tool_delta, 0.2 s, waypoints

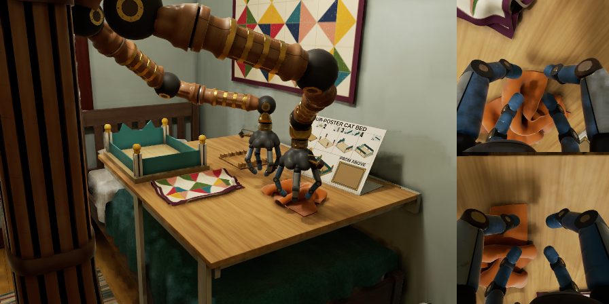R 258 560 1344, 0 100 0, -97 0 23, 65, tips 0 -42 179, 42 0 179, 0 42 179, -42 0 179. L 160 560 1606, 0 100 0, -30 0 95, 56, tips 0 38 178, 37 0 178, 0 -37 178, -37 0 178. Base. Camera 645, 0 29 96, 100 -2 0

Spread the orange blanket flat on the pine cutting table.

R499501526500500500501t500501500i500500500m500500500r500500500 L502500527500500498487t500492497i489500496m500511496r511500496 B500500500
